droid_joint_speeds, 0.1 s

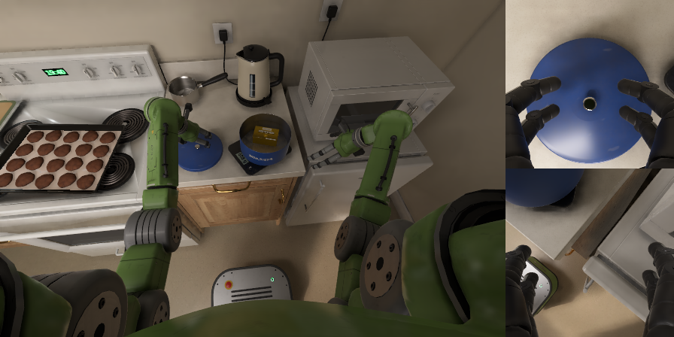R joints 31 -29 94 41 66 -115 62, 514 -317 82, 39 32 -87, 64 -76 0, 126, tips 19 -74 147, 18 74 147, -18 74 147, -18 -74 147. L joints -1 -4 67 46 40 -105 105, 631 158 62, 37 -13 -92, -34 -94 0, 60, tips 18 37 139, 18 -39 140, -18 -44 141, -18 44 141. Torso joints 766. Camera 102 -8 687, 51 -5 -86, -10 -99 0

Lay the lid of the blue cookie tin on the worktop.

[0.00, 0.01, -0.03, 0.00, -0.02, 0.02, -0.02, 0.00, 0.000, 0.000, 0.000, 0.000, 0.000, 0.000, 0.000, 0.000, 0.000, 0.000, 0.000, 0.000, 0.11, -0.49, 0.55, 0.43, 0.42, -0.72, 0.35, 0.30, 0.000, 0.051, -0.002, 0.000, -0.061, -0.001, 0.000, -0.056, -0.002, 0.000, 0.057, -0.002, 0.009]
